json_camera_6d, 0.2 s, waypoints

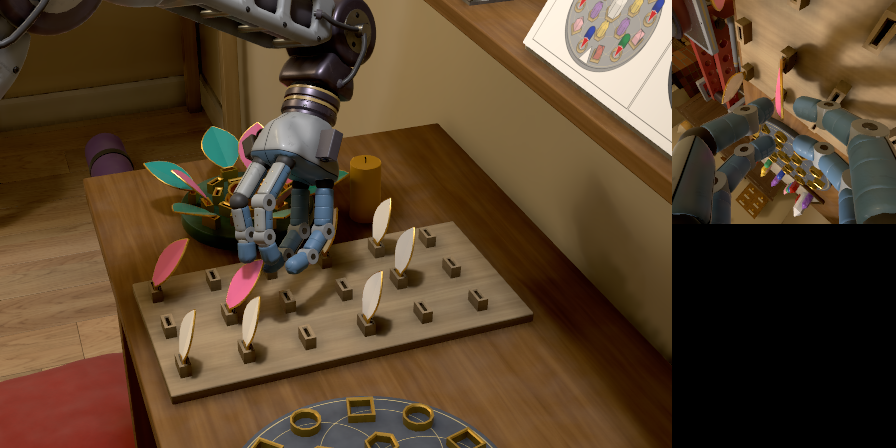R -65 32 1084, -24 95 -23, 66 33 68, 14, tips 18 -15 147, 18 15 146, -18 15 146, -18 -16 146. Base. Camera 678, 0 -85 -52
{"arm": {"position": [-0.065, 0.032, 1.084], "rotation": [-0.713, -0.010, 0.701, 0.661, 0.326, 0.676], "gripper": 0.014, "thumb": [0.018, -0.015, 0.147], "index": [0.018, 0.015, 0.146], "middle": [-0.018, 0.015, 0.146], "ring": [-0.018, -0.016, 0.146]}, "base": [0.000, 0.000, 0.000]}

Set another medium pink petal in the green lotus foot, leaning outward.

{"arm": {"position": [-0.067, 0.040, 1.083], "rotation": [-0.718, -0.006, 0.696, 0.657, 0.323, 0.681], "gripper": 0.014, "thumb": [0.019, -0.014, 0.147], "index": [0.018, 0.015, 0.146], "middle": [-0.018, 0.015, 0.146], "ring": [-0.018, -0.015, 0.146]}, "base": [0.000, 0.000, 0.000]}
